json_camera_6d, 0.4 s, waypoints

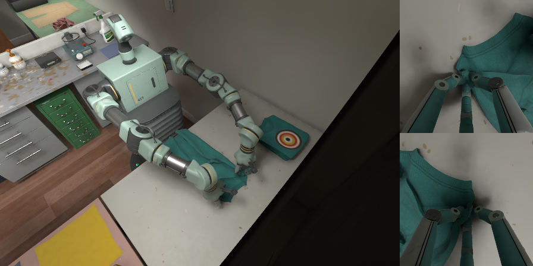R 77 278 910, 26 54 80, -69 68 -23, 1, tips 0 -11 143, 6 5 141, -5 5 141. L 194 182 972, -2 76 65, -73 43 -53, 0, tips 0 11 147, 4 -5 146, -6 -4 147. Base. Camera 901, -6 -62 -78
{"right": {"position": [0.077, 0.278, 0.910], "rotation": [0.672, 0.493, -0.552, -0.692, 0.684, -0.232], "gripper": 0.001, "thumb": [0.000, -0.011, 0.143], "index": [0.006, 0.005, 0.141], "middle": [-0.005, 0.005, 0.141]}, "left": {"position": [0.194, 0.182, 0.972], "rotation": [0.683, 0.489, -0.543, -0.730, 0.433, -0.528], "gripper": 0.000, "thumb": [0.000, 0.011, 0.147], "index": [0.004, -0.005, 0.146], "middle": [-0.006, -0.004, 0.147]}, "base": [0.000, 0.000, 0.000]}

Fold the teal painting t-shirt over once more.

{"right": {"position": [0.071, 0.267, 0.903], "rotation": [0.665, 0.459, -0.589, -0.685, 0.689, -0.237], "gripper": 0.020, "thumb": [0.000, 0.012, 0.128], "index": [-0.018, -0.011, 0.119], "middle": [0.018, -0.011, 0.120]}, "left": {"position": [0.189, 0.171, 0.967], "rotation": [0.676, 0.455, -0.580, -0.737, 0.428, -0.523], "gripper": 0.045, "thumb": [0.000, -0.022, 0.124], "index": [-0.031, 0.018, 0.110], "middle": [0.030, 0.017, 0.110]}, "base": [0.000, 0.000, 0.001]}
